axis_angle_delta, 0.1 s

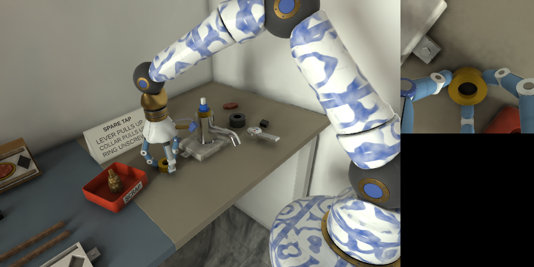R 520 177 18, 0 0 -100, -26 96 -1, 44, tips 0 -29 146, 26 15 146, -27 16 146. Base. Camera -7 458 473, 67 -52 -53, -66 -75 -9

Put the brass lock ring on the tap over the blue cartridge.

position: 0.0 0.0 0.0; gripper: 2.8; thumb: 0.0 1.6 -0.7; index: -2.0 -1.2 -0.9; middle: 2.2 -1.2 -1.0
base: 0.0 0.0 0.0
